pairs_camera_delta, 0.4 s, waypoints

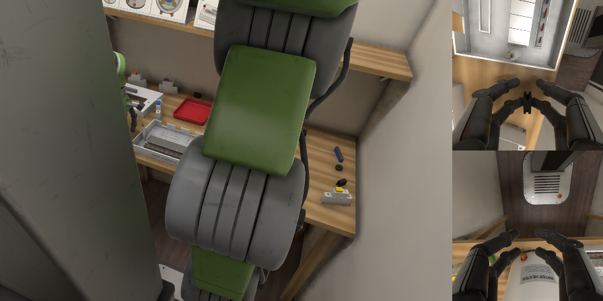R 66 95 677, -8 72 68, -93 -30 20, 25, tips 19 -21 146, 18 20 147, -18 20 147, -18 -20 147. L -362 -69 935, -8 73 68, -21 65 -72, 24, tips 18 20 147, 18 -20 147, -18 -12 145, -18 12 145. Base. Camera 1442, 8 -73 -68

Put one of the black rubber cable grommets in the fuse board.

R: position x=+0 y=+0 z=+0 grip=+1 thumb thumb_x=+0 thumb_y=+0 thumb_z=+0 index index_x=+0 index_y=+0 index_z=+0 middle middle_x=+0 middle_y=+0 middle_z=+0 ring ring_x=+0 ring_y=+0 ring_z=+0 | L: position x=+55 y=-63 z=-15 rotation rx=-3.2 ry=+7.6 rz=-0.6 grip=-1 thumb thumb_x=+0 thumb_y=+0 thumb_z=-1 index index_x=+0 index_y=+0 index_z=+0 middle middle_x=+0 middle_y=+17 middle_z=-9 ring ring_x=+0 ring_y=-17 ring_z=-9 | base forward=+0 left=+0 turn_left=+0.0
